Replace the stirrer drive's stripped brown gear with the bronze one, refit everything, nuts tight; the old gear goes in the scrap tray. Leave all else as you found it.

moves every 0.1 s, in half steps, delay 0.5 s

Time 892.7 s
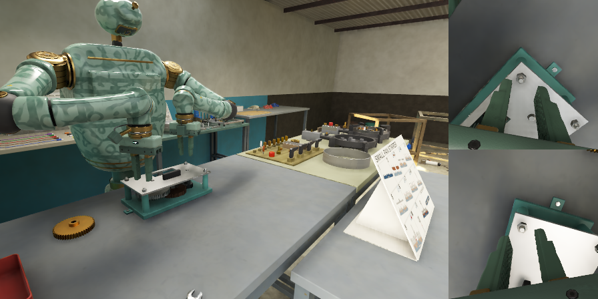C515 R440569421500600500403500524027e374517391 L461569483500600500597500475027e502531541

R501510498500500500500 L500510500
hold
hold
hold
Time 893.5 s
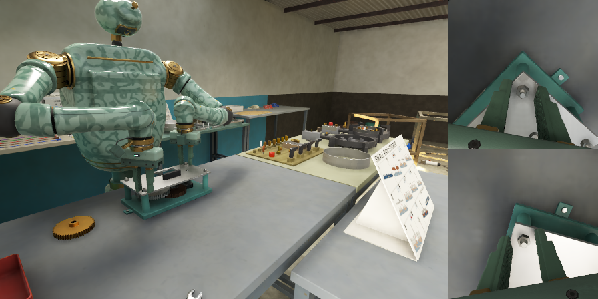C515 R440578421500600500403500524027e374519391 L461578483500600500597500476027e498538544

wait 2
R500500500500456500500 L500500500500454500500
R500498500500414500500 L500500500500408500500e509488495
R500498500500392500500 L500500500500384500500
R500498500500392500500 L500500500500386500500
R500498500500392500500 L500500500500386500500e509486495
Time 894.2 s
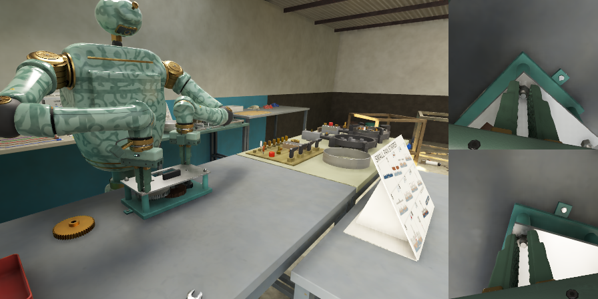C515 R440578421500600500403500524011e374519391 L461578484500600500597500476011e498538544

R500498500499392502500 L500500500500384500500
R500498500499390502500 L500500500500382500500
R500498500499390502500 L500500500500384500500e508486497
R500498500499392502500 L500500500500384500500
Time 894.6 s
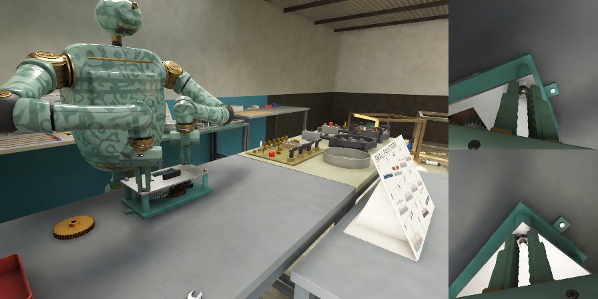C515 R440578421500600500406500465011e375514390 L461578484500600500593500538011e501534543

R500498500499394502500 L500500500500386500500
R502498501499392502500 L500500500499384502500
R502498501499392502500 L500500500499386502500e505490498
R502498501499392502500 L500500500500384500500
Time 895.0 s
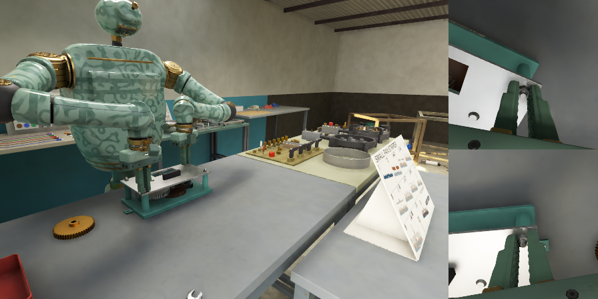C515 R440578421501600500458500409011e376508388 L461578483500600500534500594011e503531542

R502498501499392502500 L500500500500386500500
R502498501497392501500 L500500500499386502500e504490500
R502498501497392501500 L500500500499384502500
R502496501497390501500 L500500500498384499500
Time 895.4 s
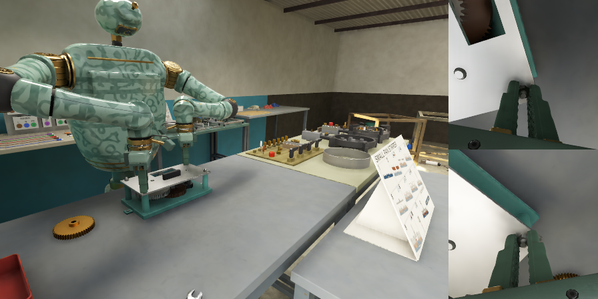C515 R440578421501600501543500410011e378502388 L461578483500600500445500583011e504528541

R502496501497392501500 L500500500498384499500e504490497
R502496501497392501500 L499500502497384501500
R502496501497392501500 L499500502497386501500
R502496501497390501500 L497500501499384502500
